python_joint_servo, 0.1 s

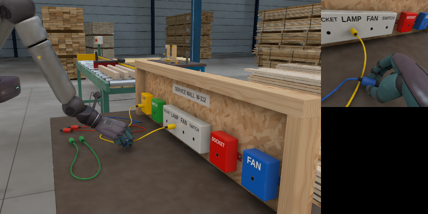R joints 38 66 22 102 -23 -32 23, 617 -89 31, 34 41 -85, 88 -45 14, 13, tips 16 31 124, 24 58 125, 6 60 125, -10 40 61, -21 40 55. Torso joints 765. Base. Camera 701 -1123 412, 4 97 -23, 100 -5 0
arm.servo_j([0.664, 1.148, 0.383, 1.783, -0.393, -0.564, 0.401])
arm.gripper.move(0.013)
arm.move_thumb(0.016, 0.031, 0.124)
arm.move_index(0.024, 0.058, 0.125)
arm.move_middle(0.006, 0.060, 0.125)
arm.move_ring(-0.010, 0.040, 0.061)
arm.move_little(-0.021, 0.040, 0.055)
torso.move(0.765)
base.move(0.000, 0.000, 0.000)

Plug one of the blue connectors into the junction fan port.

arm.servo_j([0.837, 1.188, 0.535, 1.716, -0.782, -0.380, 0.494])
arm.gripper.move(0.000)
arm.move_thumb(0.016, 0.050, 0.118)
arm.move_index(0.022, 0.049, 0.122)
arm.move_middle(0.006, 0.050, 0.121)
arm.move_ring(-0.010, 0.040, 0.059)
arm.move_little(-0.021, 0.040, 0.053)
